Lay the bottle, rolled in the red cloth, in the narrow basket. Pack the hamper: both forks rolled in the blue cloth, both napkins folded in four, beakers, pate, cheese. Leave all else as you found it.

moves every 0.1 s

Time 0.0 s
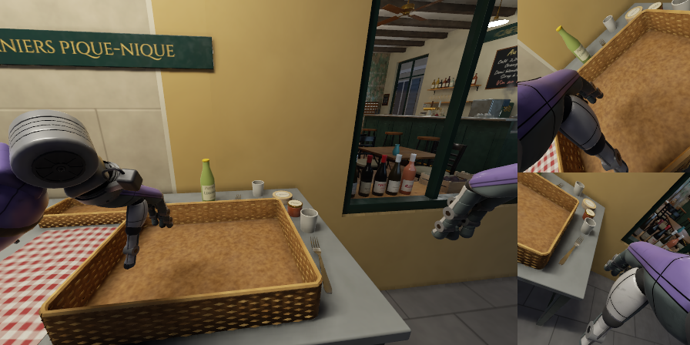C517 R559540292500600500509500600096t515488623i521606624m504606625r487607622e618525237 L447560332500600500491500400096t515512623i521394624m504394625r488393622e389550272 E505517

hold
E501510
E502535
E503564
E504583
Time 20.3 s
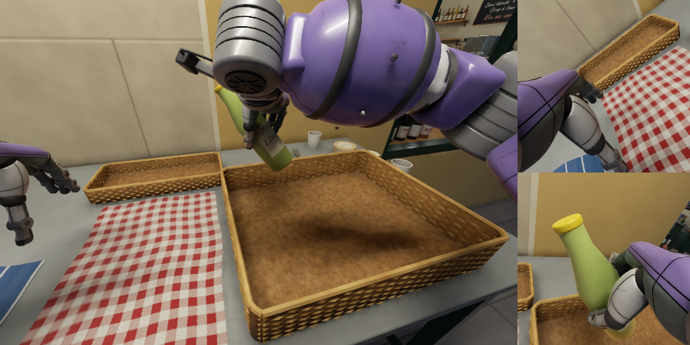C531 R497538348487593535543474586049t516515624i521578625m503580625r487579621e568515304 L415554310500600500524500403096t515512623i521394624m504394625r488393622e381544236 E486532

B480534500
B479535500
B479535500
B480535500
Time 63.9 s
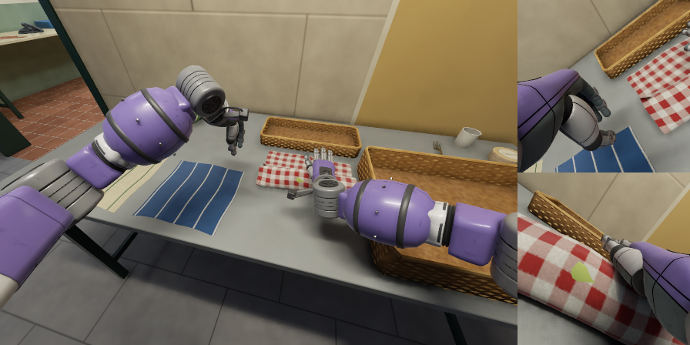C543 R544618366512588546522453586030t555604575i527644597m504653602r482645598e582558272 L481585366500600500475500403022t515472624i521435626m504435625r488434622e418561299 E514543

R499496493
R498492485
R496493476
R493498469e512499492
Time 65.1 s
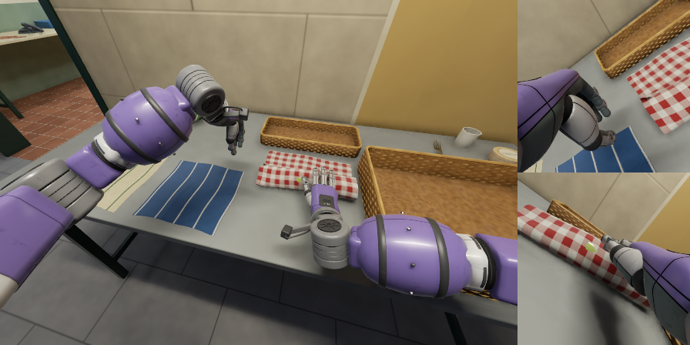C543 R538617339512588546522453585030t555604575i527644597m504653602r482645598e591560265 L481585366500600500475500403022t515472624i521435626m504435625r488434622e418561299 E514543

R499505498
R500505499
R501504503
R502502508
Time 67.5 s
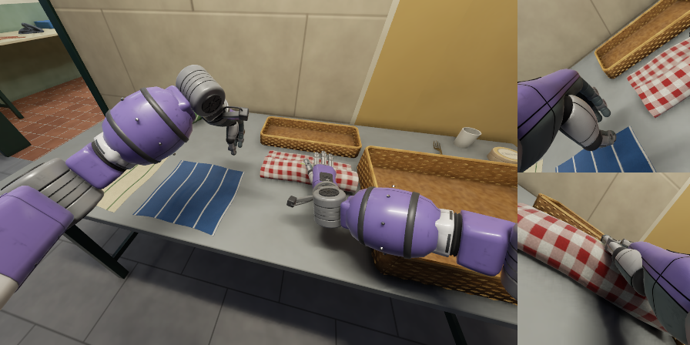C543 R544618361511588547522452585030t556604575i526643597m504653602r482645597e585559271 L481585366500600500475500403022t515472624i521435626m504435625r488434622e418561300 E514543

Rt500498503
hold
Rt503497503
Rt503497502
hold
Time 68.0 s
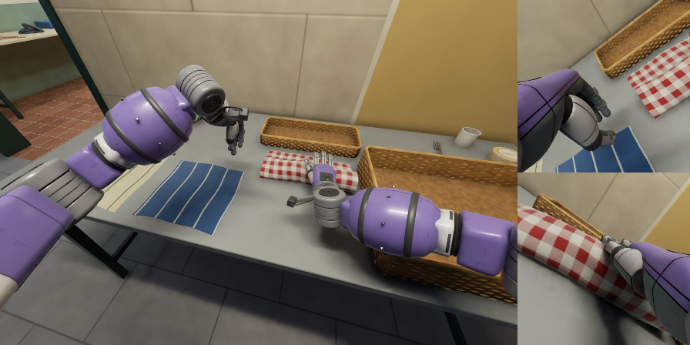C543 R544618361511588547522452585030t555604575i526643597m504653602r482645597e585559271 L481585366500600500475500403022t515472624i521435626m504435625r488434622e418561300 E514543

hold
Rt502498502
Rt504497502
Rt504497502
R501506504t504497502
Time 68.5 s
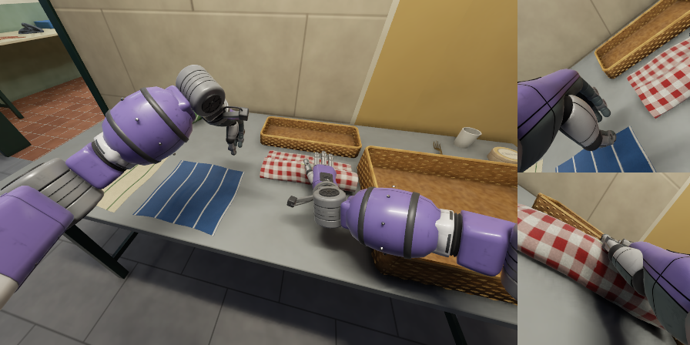C543 R544618361511588547522452585030t557603574i526643597m504653602r482645597e585559271 L481585366500600500475500403022t515472624i521435626m504435625r488434622e418561300 E514543

R502505509t505497502
R503505511
R503506511e492498506
R502507511498500498500t500498503e491498507
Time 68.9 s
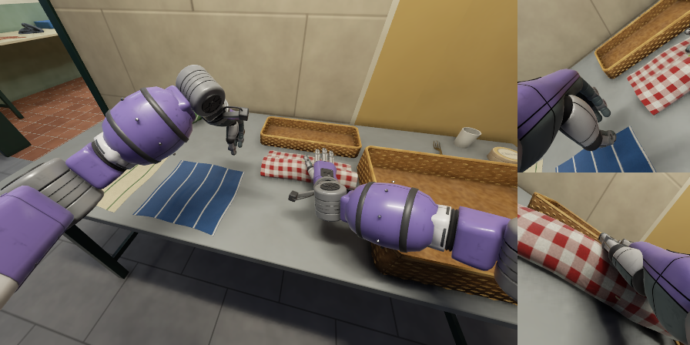C543 R545618365510588547523452585031t560603574i526643597m504653602r482645597e583558272 L481585366500600500475500403022t515472624i521435626m504435625r488434622e418561300 E514543

R502507511t499499503e491500506
R502507511t499499503e491501505
R502507510t498499503
R503506510t498499503
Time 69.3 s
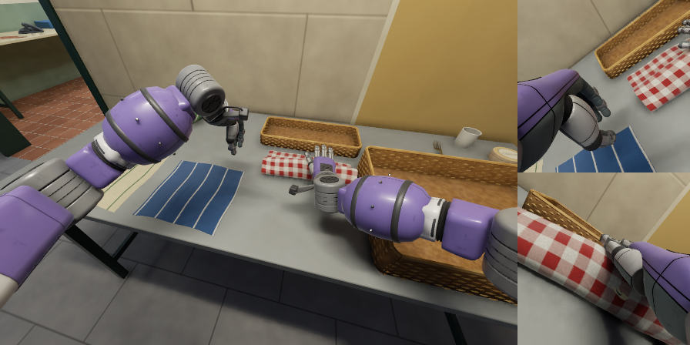C543 R546618370511588546522452585030t557604574i526643597m504653602r482645597e580557274 L481585366500600500475500403022t515472624i521435626m504435625r488434622e418561300 E514543

R503506511
R503506511t500498503
R503507511
R503507511
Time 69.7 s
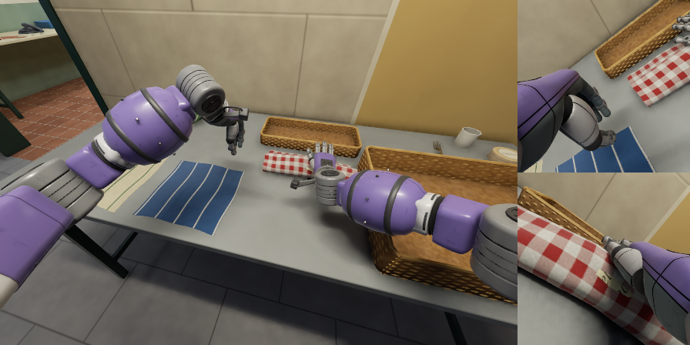C543 R547618375511588546522452585030t554604576i526643597m504653602r482645597e577558276 L481585366500600500475500403022t515472624i521435626m504435625r488434622e418561300 E514543

R502507510t502499501
R501506506
Rt502499499
Rt502499500
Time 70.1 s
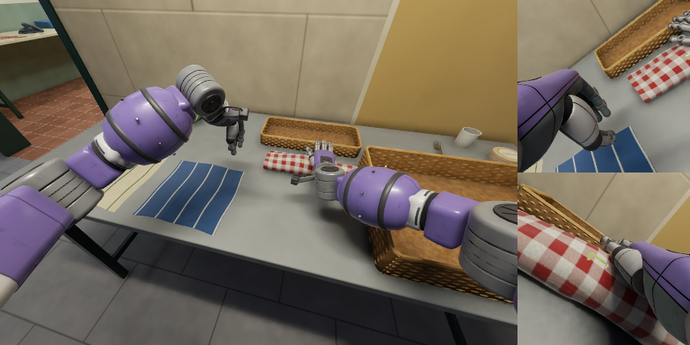C543 R548618378511588546522453585030t555603576i526643597m504653602r482645597e575558277 L481585366500600500475500403022t515472624i521435626m504435625r488434622e418561300 E514543

Rt501500499
hold
R499503500
R499499499t500500499
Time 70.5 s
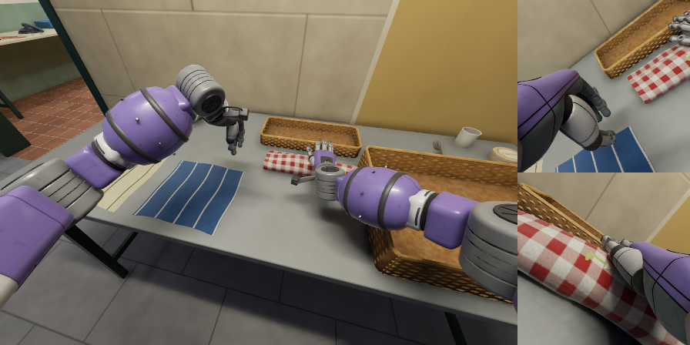C543 R548618378511588546522453585030t555603575i526643597m504653602r482645597e575558276 L481585366500600500475500403022t515472624i521435626m504435625r488434622e418561300 E514543

R499494499
R499490499e504491501
R499489495t500501500
R496493482
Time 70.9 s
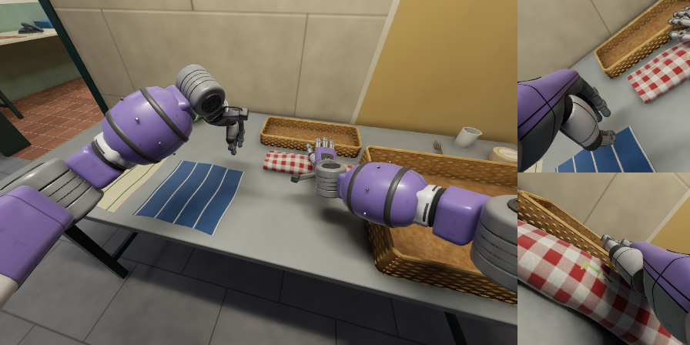C543 R548614376512588546522453585030t556604574i526643597m504653602r482645597e577555276 L481585366500600500475500403022t515472624i521435626m504435625r488434622e418561299 E514543

R493499470
R491501466e518500489
R491501466e515499490
R491500465e514500490
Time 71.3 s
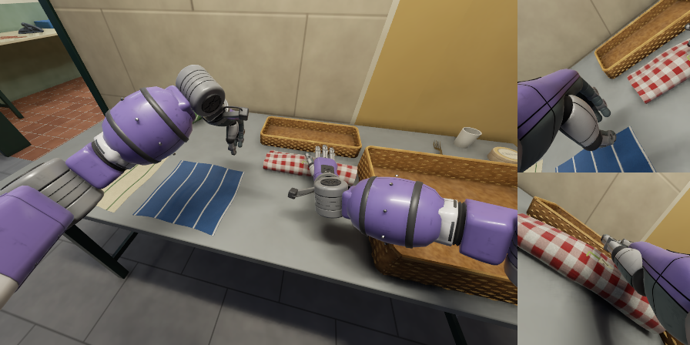C543 R544614362512588546522452585029t555604574i526643597m504653602r482645597e585555272 L481585366500600500475500403022t515472624i521435626m504435625r488434622e418561299 E514543

R492502469e511503491
R495505481e505504495
R498507493
R499508498
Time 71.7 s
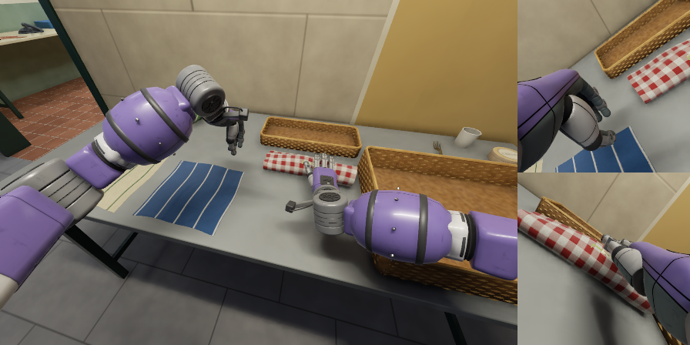C543 R542616355512588546522453585029t555604574i526643597m504653602r482645597e588557269 L481585366500600500475500403022t515472624i521435626m504435625r488434622e418561299 E514543

R499508499
R499508498
R500506500
R502504506
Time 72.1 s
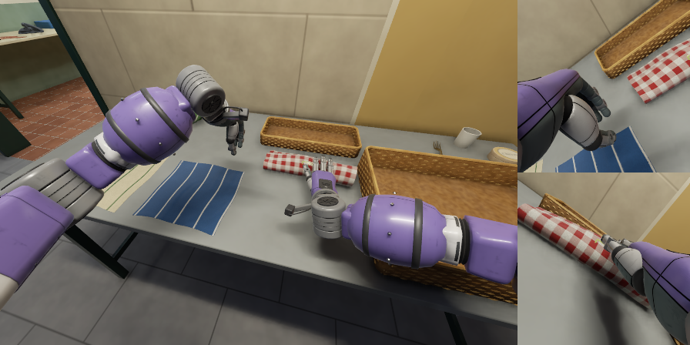C543 R542619355512588546521452585030t555604574i526644596m504654602r482646596e587558269 L481585366500600500475500403022t515472624i521435626m504435625r488434622e418561300 E514543

R504503511i501500500r500499501
R504502513i501499501
R503501514r500498501
R503501514i500498502e494497506
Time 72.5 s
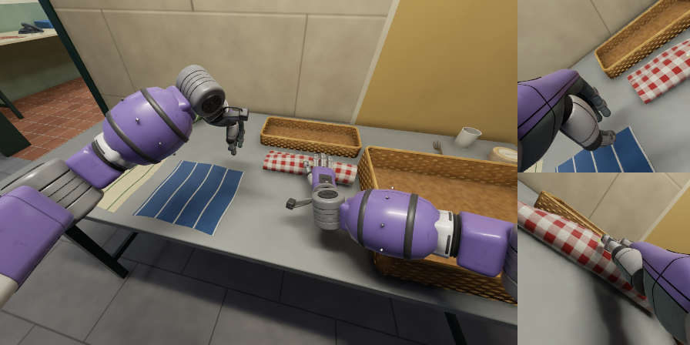C543 R543619360512588546522453585030t555604574i527644596m504653602r482644598e585559270 L481585366500600500475500403022t515472624i521435626m504435625r488434622e418561299 E514543

R504500513i500499501e494496506
R504499514r500501500
R503499514
R503500513
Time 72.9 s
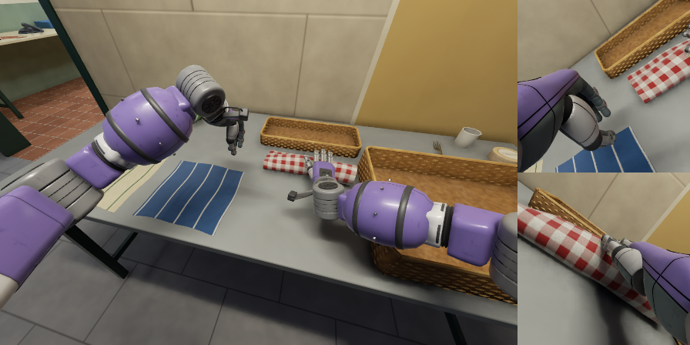C543 R545619366512588546522453586029t555604574i527643597m504653602r482645597e582558273 L481585366500600500475500403022t515472624i521435626m504435625r488434622e418561299 E514543

R503500513
R504500513
R504501513
R504501514
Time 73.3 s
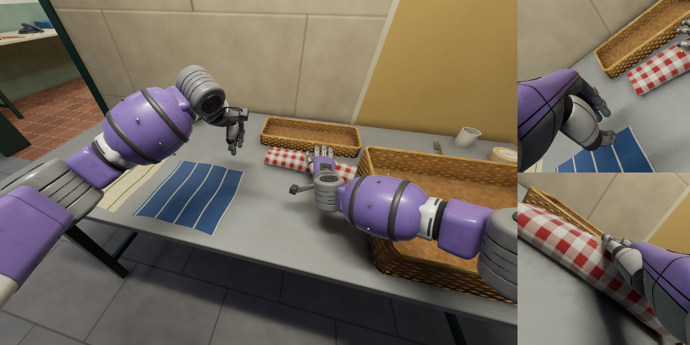C543 R547619372512588546522452585028t555605573i527643597m504653602r482645598e580558274 L481585366500600500475500403022t515472624i521435626m504435625r488434622e418561300 E514543

R503502514
R503502513t501498502e490498507
R503502513
R503502513
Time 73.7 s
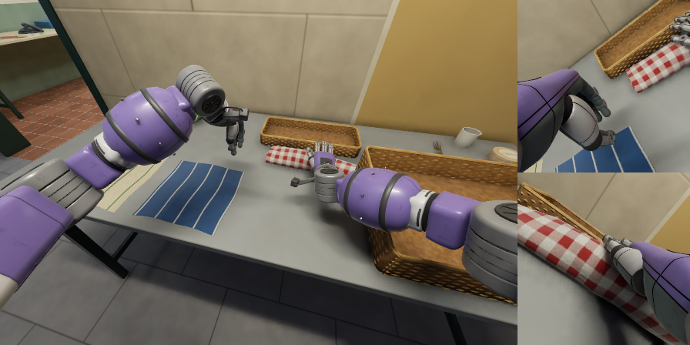C543 R548618377512588546522453585029t554605574i527643597m504653602r482645598e576557276 L481585366500600500475500403022t515472624i521435626m504435625r488434622e418561300 E514543

R503503513t501498502
R502503514t502498502
R502504512t503498502
Rt504498502
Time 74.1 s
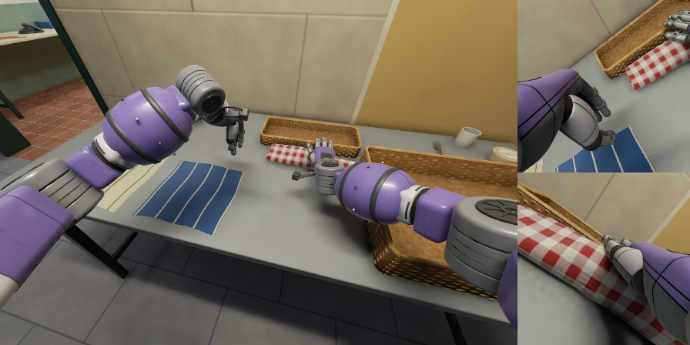C543 R549618383511588546522452585029t555604574i527643597m504653602r482645598e571558278 L481585366500600500475500403022t515472624i521435626m504435625r488434622e418561300 E514543

R500505501t503498502
Rt501498502
hold
hold
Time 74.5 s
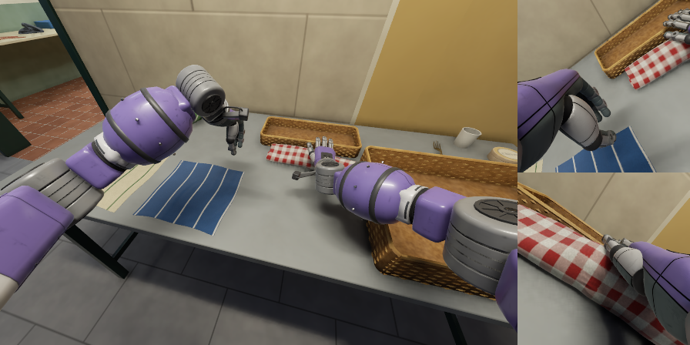C543 R549618383511588546522452585029t555604574i527643597m504653602r482645598e571558278 L481585366500600500475500403022t515472624i521435626m504435625r488434622e418561300 E514543

R499499500t500499503
R499493499t501498503
R500489500t502498502
R500486500t501500499
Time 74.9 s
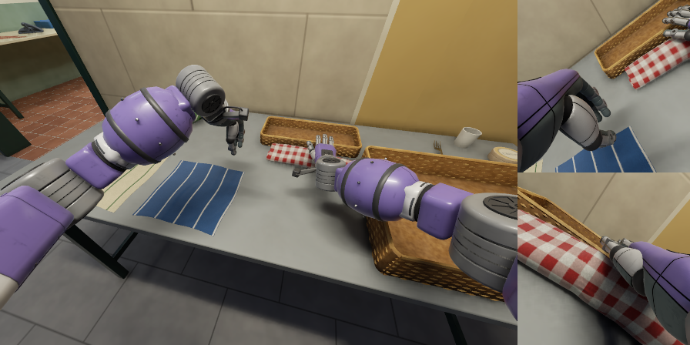C543 R549615383512588546522453585031t556602577i527643597m504653602r482645598e572556278 L481585366500600500475500403022t515472624i521435626m504435625r488434622e418561299 E514543

R499484500t500501498e505487502
R498482500499500500500
R497478500495500501500t500501499
R495475500490500503500
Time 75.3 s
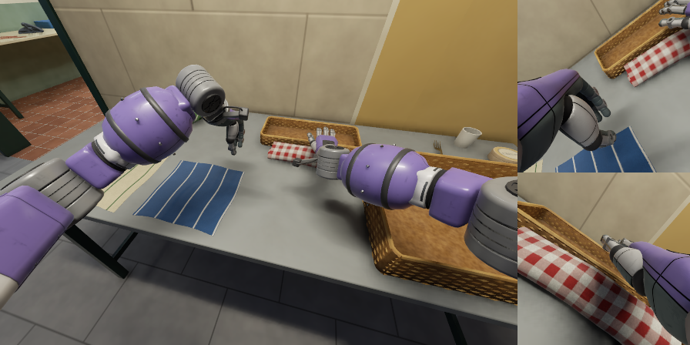C543 R548606383511590541522457588030t556604575i527643597m504653602r482645598e574550279 L481585366500600500475500403022t515472624i521435626m504435625r488434622e418561299 E514543

R494472500487500503500
R493471500487500503500
R492470500487500503500
R492472500488500503500e490476506
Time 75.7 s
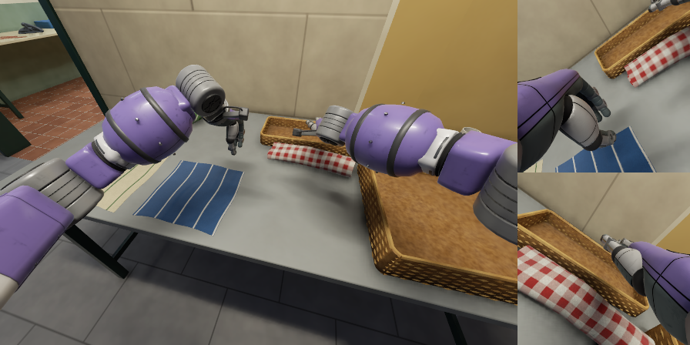C543 R546596382507596526524473593030t556604575i527643597m504653602r482645598e573540282 L481585366500600500475500403022t515472624i521435626m504435625r488434622e418561299 E514543

R495483499493500502500
hold
R500500500
hold
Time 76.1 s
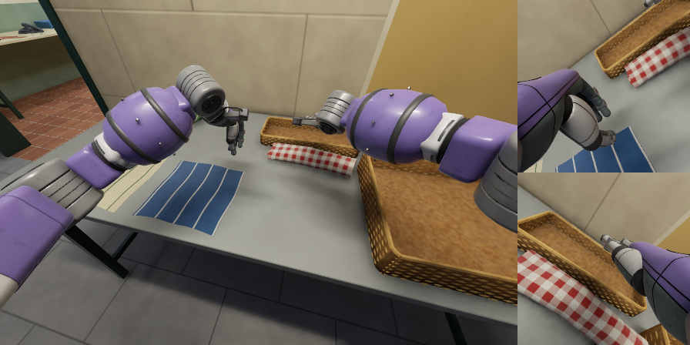C543 R544591382505598520524480595029t556604575i527643597m504653602r482645598e571536283 L481585366500600500475500403022t515472624i521435626m504435625r488434622e418561299 E514543

R500500500t501500500
Rt510494502i499496505m500498502
Rt522471517i497488512m500488511r501495505
Rt515442536i495473522m500471519r503486513
Rt484418545i496473519m500467518r504473519
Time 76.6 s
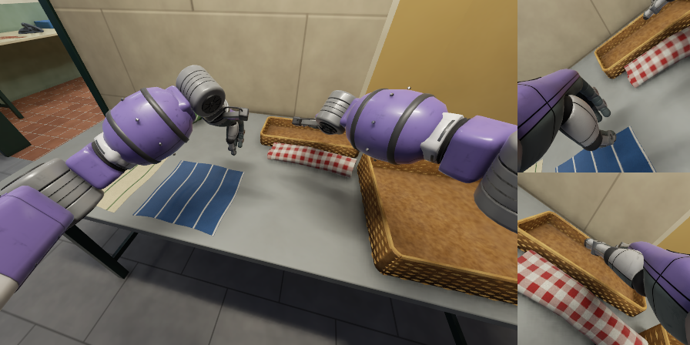C543 R544591382506598520524479595043t576577592i524630610m504639614r483639604e571536283 L481585366500600500475500403022t515472624i521435626m504435625r488434622e418561299 E514543

Rt440412531m500468511r504476515
Rt444440514i499487506r502479510
Rt468469499m500490501r501487505
Rt491489497
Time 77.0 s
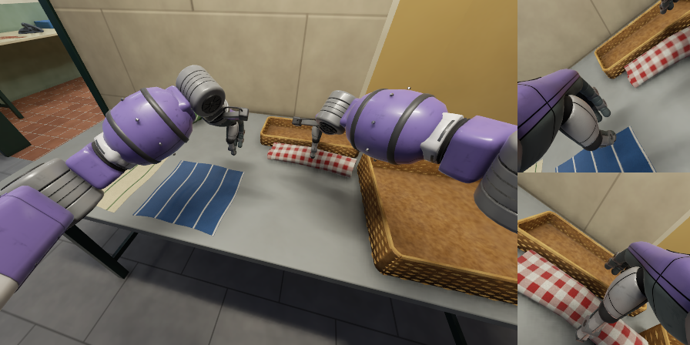C543 R544591382506598520524479595096t520492624i522608623m504608625r487610621e571536283 L481585366500600500475500403022t515472624i521435626m504435625r488434622e418561299 E514543

Rt495496499m500499501
hold
hold
hold
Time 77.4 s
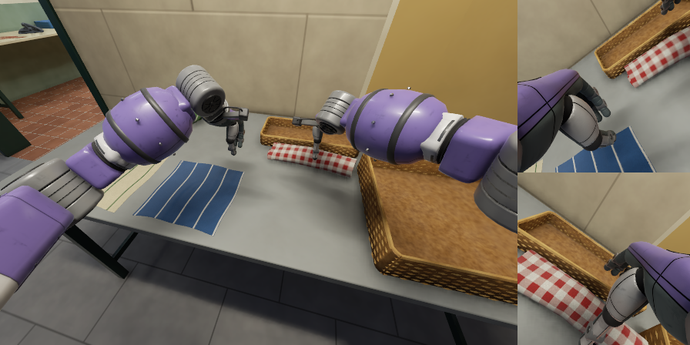C543 R544591382505598520524479595096t516488623i522606624m504607626r487607622e571536283 L481585366500600500475500403022t515472624i521435626m504435625r488434622e418561299 E514543

R501504501499503500500t499506501i499490501m500494499r500494500
R501507502499505500500t499509501m500488499r500489500
R502509503500506500500t500508501i500492501m500489500r500489500
R502509503501506500500t500506500i500496500m500495500r500496500
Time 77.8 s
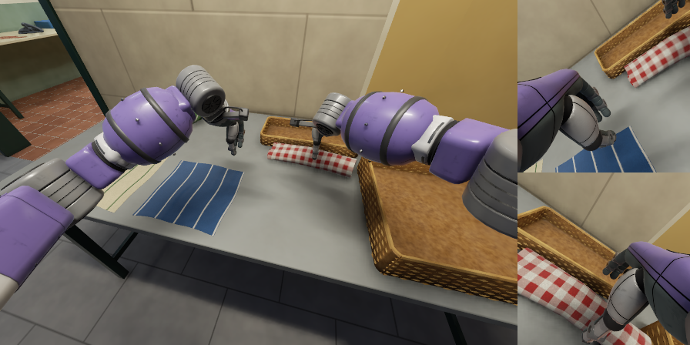C543 R545594382506598519530480593085t515496624i521596625m504596625r487597622e568538284 L481585366500600500475500403022t515472624i521435626m504435625r488434622e418561299 E514543

R502509503500507500500t500505501i500496501r500498500
R502508503500507500500t500514501i500492501m500497500
R501508503500506500500t500501500i500501500m500499500
R502509503500506500500i500502499r500499500
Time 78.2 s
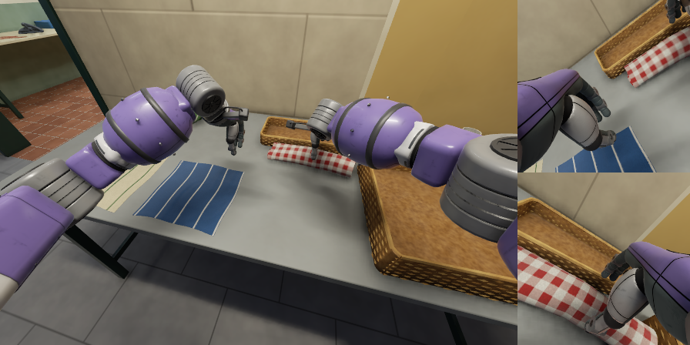C543 R546598384508598518539480590071t515506625i521590626m504593625r487595622e564540285 L481585366500600500475500403022t515472624i521435626m504435625r488434622e418561299 E514543

R501510502
R501511501i500501500
R501511501
R500512501
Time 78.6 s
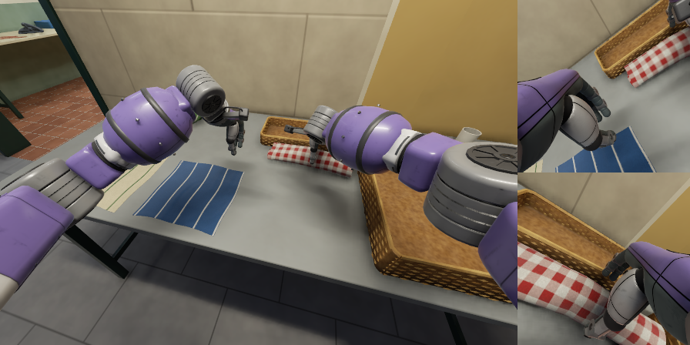C543 R546602384509598518542480589079t515500624i521594625m504594625r487594622e561543285 L481585366500600500475500403022t515472624i521435626m504435625r488434622e418561299 E514543

R500512501
R500512500
R500511501
R500511501
